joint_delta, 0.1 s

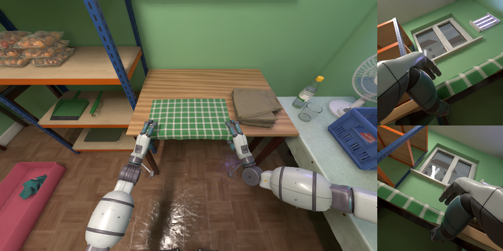R joints 57 58 -84 105 -90 -65 141, 658 -222 772, 91 25 -33, 33 7 94, 84, tips 21 6 153, 30 110 155, 6 110 155. L joints 12 15 -5 105 -7 20 21, 658 195 770, 91 -24 -34, -33 9 -94, 84, tips 21 -5 154, 30 -110 154, 6 -110 155. Torso joints 438. Base. Head 0 52. Camera 212 0 1385, 62 0 -78, 0 -100 0

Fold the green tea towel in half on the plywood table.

R496511501520503498490501t500500500i500500500m500500500 L488503503520501492500499t500500500i500501501m500500500
